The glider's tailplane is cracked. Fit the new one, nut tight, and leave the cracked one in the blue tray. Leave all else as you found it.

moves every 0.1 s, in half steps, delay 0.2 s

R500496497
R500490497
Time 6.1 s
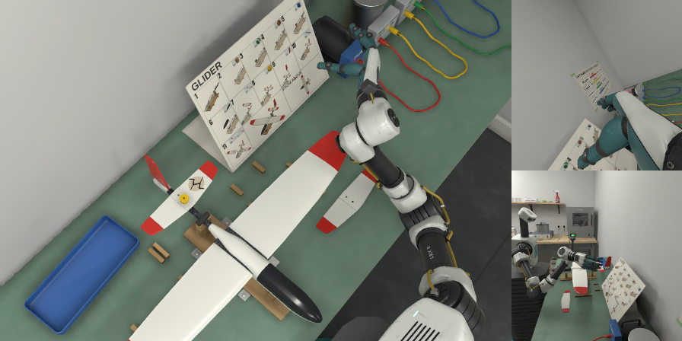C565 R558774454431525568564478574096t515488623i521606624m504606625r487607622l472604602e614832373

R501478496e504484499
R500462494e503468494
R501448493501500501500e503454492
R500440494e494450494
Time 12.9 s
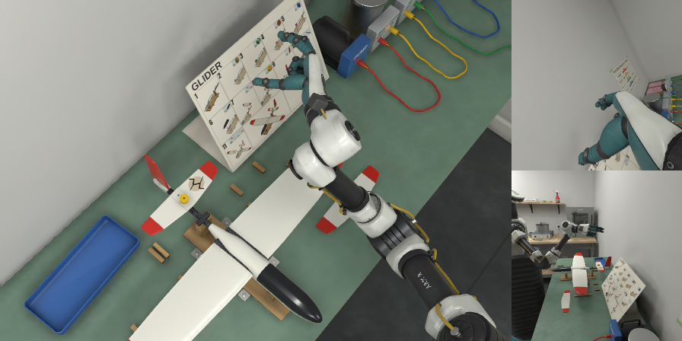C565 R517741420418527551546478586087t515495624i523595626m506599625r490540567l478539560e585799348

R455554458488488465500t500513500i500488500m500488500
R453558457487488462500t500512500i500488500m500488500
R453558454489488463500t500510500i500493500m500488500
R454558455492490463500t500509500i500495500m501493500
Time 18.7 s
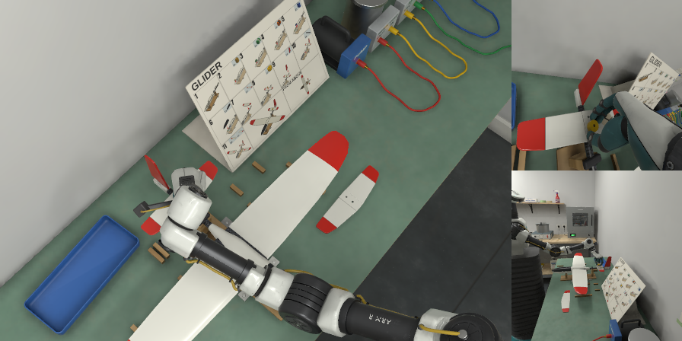C565 R470830383500600500484500599020t515528625i524563626m507564625r490541566l478539559e538796312

Rt502519494i499491497m499493497r500500497
Rt502516495m500496498r500500497l501500497
Rt503517494i498491497r500500497
R501494498502488501500r500500497l500500498
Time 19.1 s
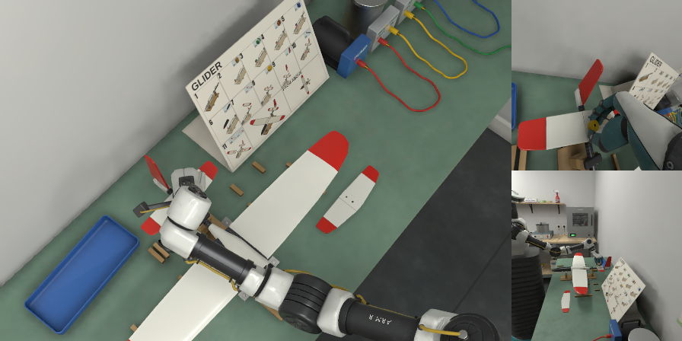C565 R469830383500600500484500599015t514531624i524561625m506560623r490541563l479539557e538796312

R501494498502470501500t503518494i499490497m500495498r500500497l500500498
R501494498500448500500t503518495l500500498
R501494498500432500500r500501497l500501498
R501496498500420500500
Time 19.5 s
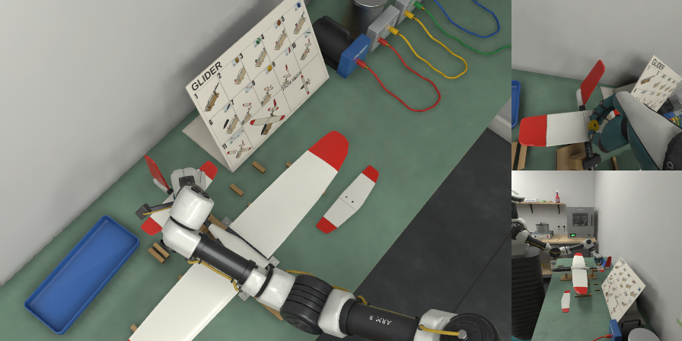C565 R469830383500600500472500596015t514531623i524561625m506560623r490540559l479540554e540799312

R501496498500412500500
R501496498500412500500t503518494r499501499l500501499
R501496498500414500500
R501494498500422500500
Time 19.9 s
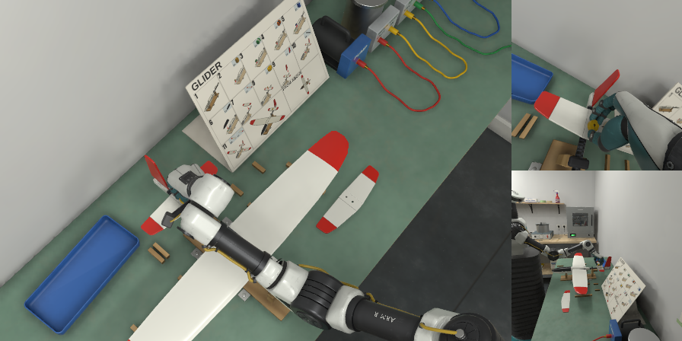C565 R470830383500600500432500573014t515531624i524561625m507560624r490541557l479540552e545802316

R501496498499434502500
R501496498499452502500i497489496r500501499
R502494497499474502500
R502496497500492500500
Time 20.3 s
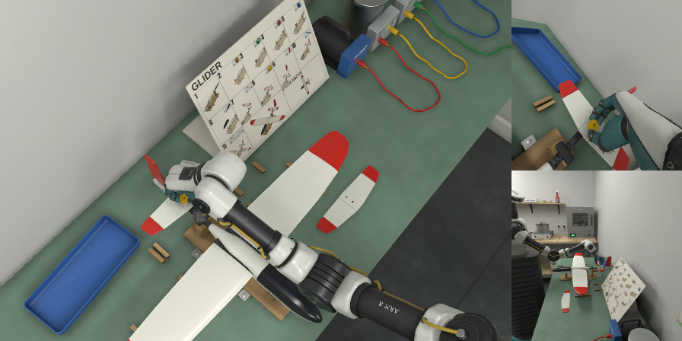C565 R469830383500600500403500525014t515531624i524561625m507560623r490542556l478541551e549799326

hold
hold
R502494497t501513496i499491497m500497499
R501492498t500505499i500497499m500499500
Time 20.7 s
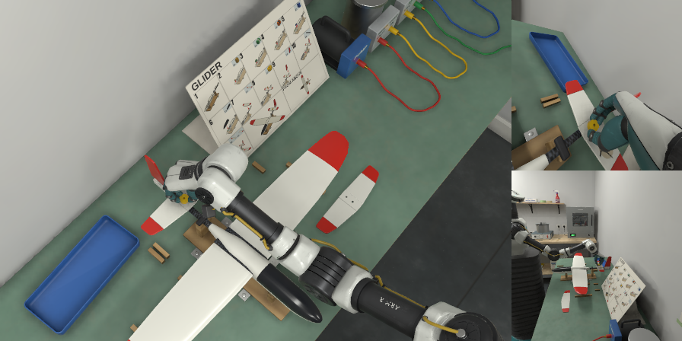C565 R469830383500600500402500518014t515531624i523561625m507560623r490543556l478541551e549799326

R502486497t500499500i500501500m500501500
R502480497502502501500t500497500i499503500m500503500
R503474495502508504500t500495500i499505500m500505500
R504476493501516505500t500494500i500507500m500507501r500500503l500499502
R505480491504526509500r500499504l501498505
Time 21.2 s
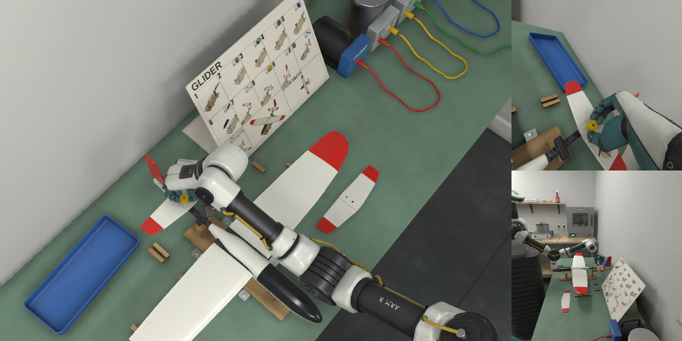C565 R469828383499600500402499519018t515529624i523563626m507562624r490543556l478541551e549798326

R507482492506532510500m500504501r500498507l500499504
R508486491506536513500r500499504
R508486491508538514500r500500503l500500502
R509488489508538514500r500500502
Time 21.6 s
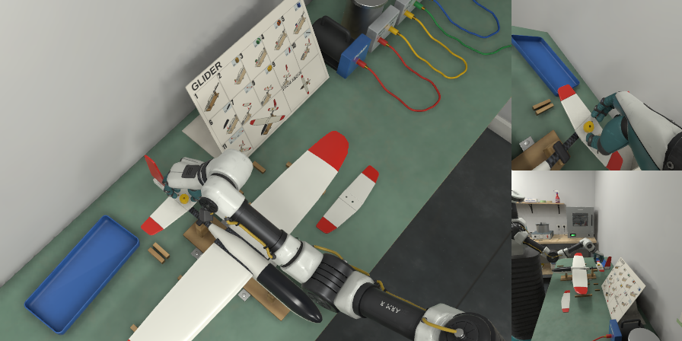C565 R470825383494600503406494534030t515524624i523570626m507569625r490541560l478540555e551803323

R507488488506536513500r500500502
R507490492505530512500r500500502l501500502
R504492493504524509500
R502492497504514505500
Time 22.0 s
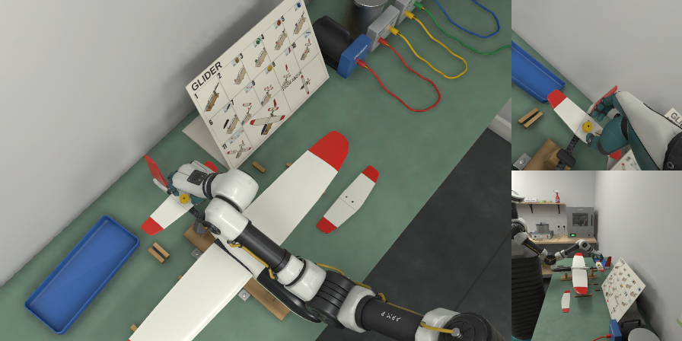C565 R471823381487599510418483555031t515524624i523570626m507570625r490541564l478540557e553810316

Rr500499501l500499501
R501496498
hold
hold
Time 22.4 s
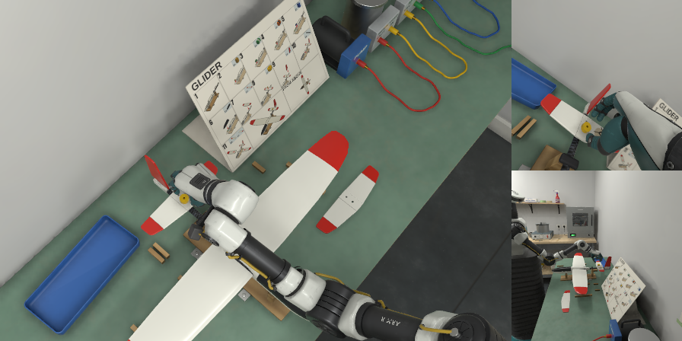C565 R472822381484598514426479564031t515523624i523570626m507570625r490541565l479539559e554812313

Rt504502501i501504500m500501500
Rt528515498i502523500m500513503r500499505l501500501
Rt547535485i503545492m500542502r498509535l500500514
Rt546553468i502561475m499560492r494552553l492523541
Rt519559457i501544477m498564475r492596529l482564537
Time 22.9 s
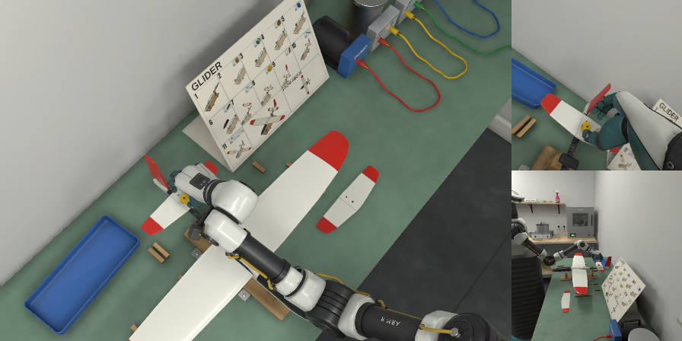C565 R472822381484598514426479564036t533531624i525585626m507578628r490539570l479538561e553812313

Rt493549462r494587499l478580508
Rt486527479i500509491r499548482l487559485
Rt492509494i499501499m499503497r501513491l497523486
Rt497493507i493480516m499478515r501494504
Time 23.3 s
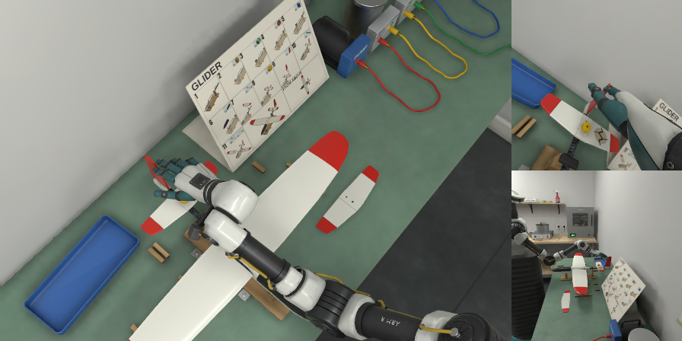C565 R472822381484598514426479564028t561601574i527639601m505650605r482636606l458616592e553812313

Rt494479513i490445529m499431519r502454517l503479513
Rt484465512i493420521m501402486r505413495l512438511
Rt472457501i498431506m502423457r507417458l518423480
Rt471462494i500461497m503465457r506454451l514446461
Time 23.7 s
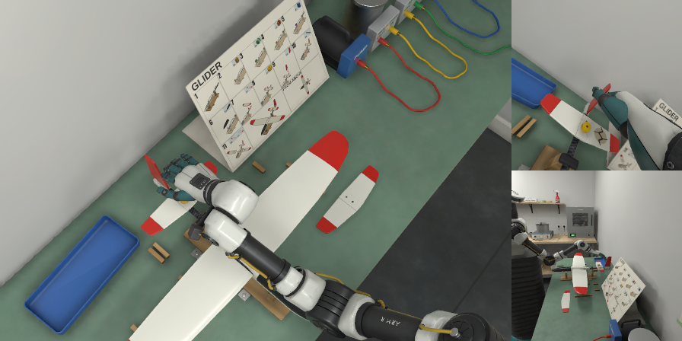C565 R472822381484598514426479564000t554589586i518604625m504600626r484607619l461607599e553812313

Rt480476495m501493479l509481466
Rt491489496m500498493r500499492
Rt497498498i501496499m500500495r500500494l501499494
R494500494t498498498i500498499l500501496
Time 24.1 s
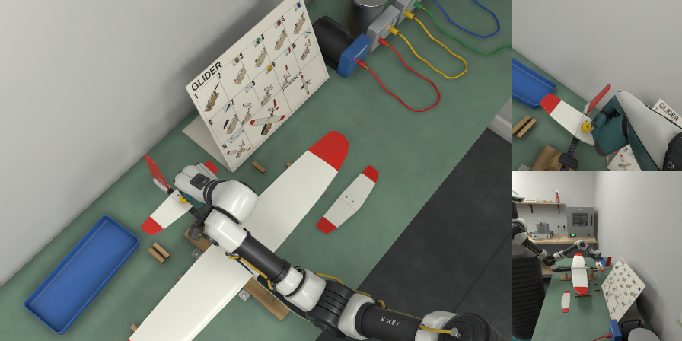C565 R472822381484598514426479564000t523546583i517551625m506544578r490540571l478538565e553812313

R482504492l500501497
R471512490
R467520490
R475526488500500500500i500502501
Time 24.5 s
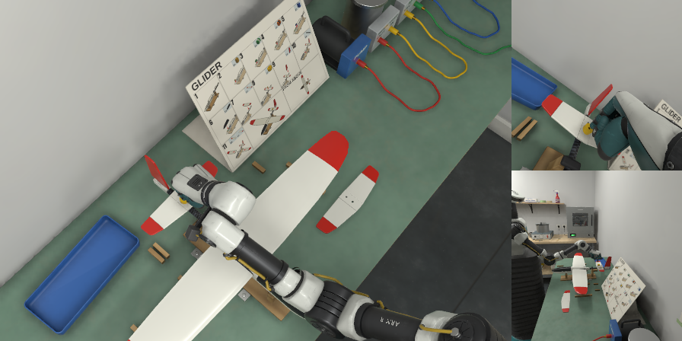C565 R470823381484598514426479564000t521544580i518546624m506544574r490540566l478539560e553811312

R493524489i500502501
R513520489
R528512491
R534502497
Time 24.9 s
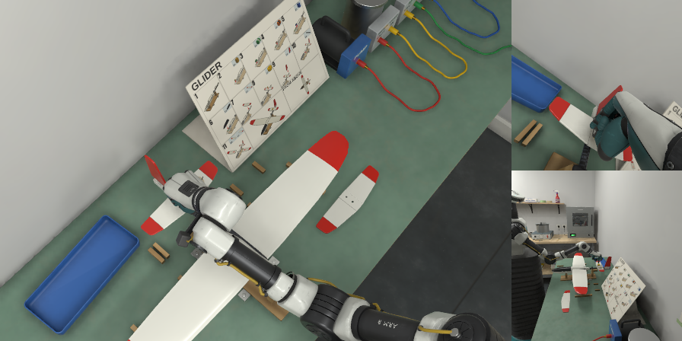C565 R466828379484598514426479564000t521544580i518547624m506544574r490540566l478539560e550810310

R533498507
R528498516
R524498526
R512498530i499504501
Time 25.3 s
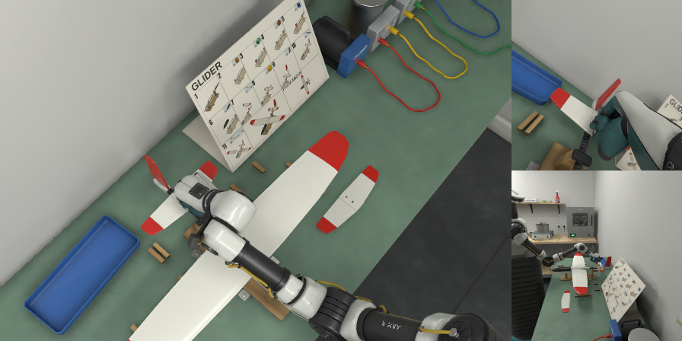C565 R472829380484598514426479564000t521544580i518545624m506544574r490540566l478539560e556814311

R501496531
R488494525i499504501
R477494516i499504501
R469494505i499505502
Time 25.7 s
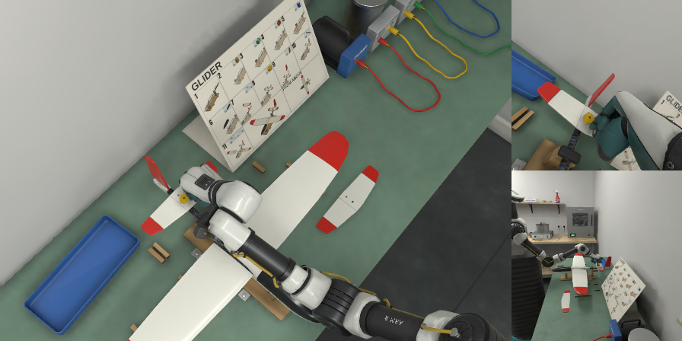C565 R474830385484598514426479564000t521543580i518544623m506544574r490540566l478539560e557814314

R469492494
R472494481i499506502
R479496472i499504501
R490498469i500501500
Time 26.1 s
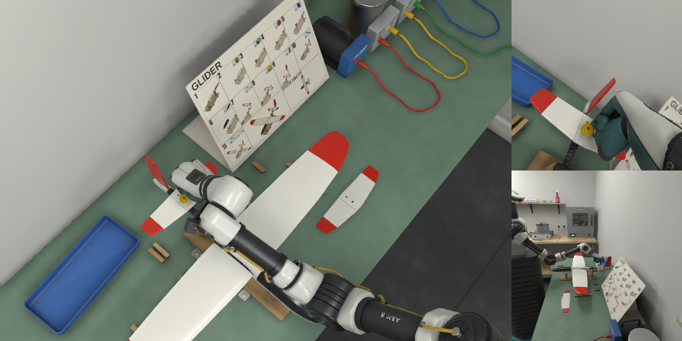C565 R467829386484598514426479564000t521544580i517549625m506544574r490540566l478539560e552809315

R505498468i500498499
R514498471
R523498476
R529498489
